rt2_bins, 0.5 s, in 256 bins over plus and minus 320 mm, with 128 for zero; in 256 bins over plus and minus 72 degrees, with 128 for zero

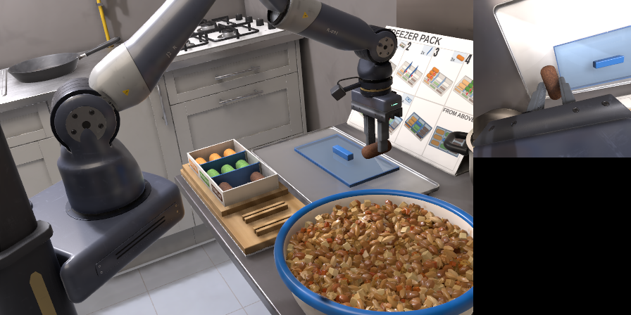R 518 -368 865, 0 0 -100, 51 86 0, 29. Base. Camera -454 -709 1347, 72 55 -43, 54 -83 -14

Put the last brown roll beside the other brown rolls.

0 101 165 133 128 127 185 208 128 128 128
